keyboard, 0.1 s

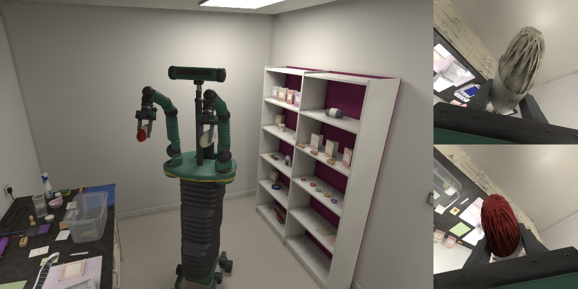R -427 485 1465, -8 90 -42, 99 1 -17, 49. L -61 485 1368, -9 90 -43, 91 -9 -39, 48. Base. Camera 1210, 0 35 94, 100 -1 0

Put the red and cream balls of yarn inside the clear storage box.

R> x4 L> x5 B 11 -13 -3.5
